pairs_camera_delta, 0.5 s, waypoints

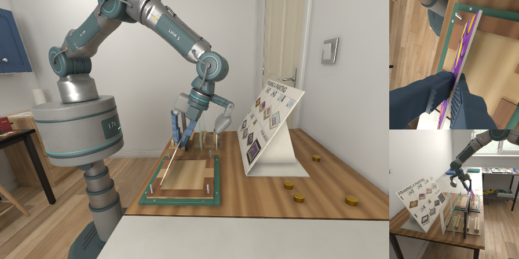R -47 42 592, -39 85 34, 91 41 3, 2. Base. Camera 352, -8 -94 -32

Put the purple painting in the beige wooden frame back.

position x=+0 y=+6 z=+1 grip=-2 | base forward=+0 left=+0 turn_left=+0.0
